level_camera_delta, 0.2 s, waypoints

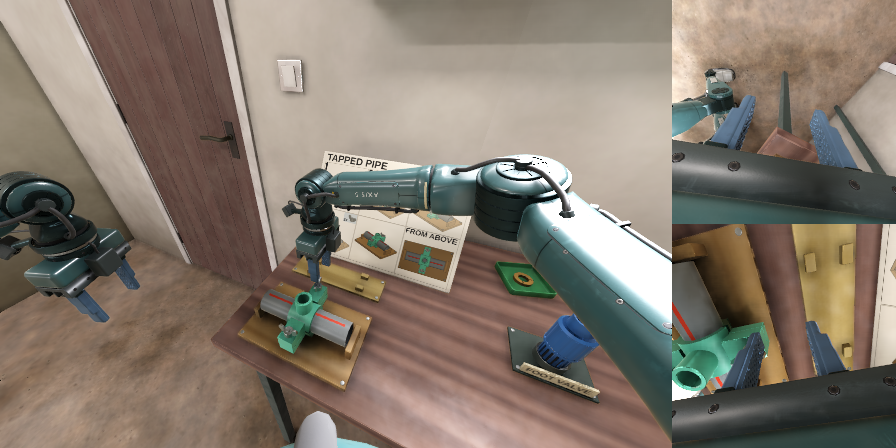R -35 414 403, 1 100 -1, 41 0 91, 46. L -400 365 280, 0 100 0, 9 0 100, 60. Base. Camera 501, 0 58 82, 100 0 0

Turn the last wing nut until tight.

R526500490501500500499 L500500500 B500500500
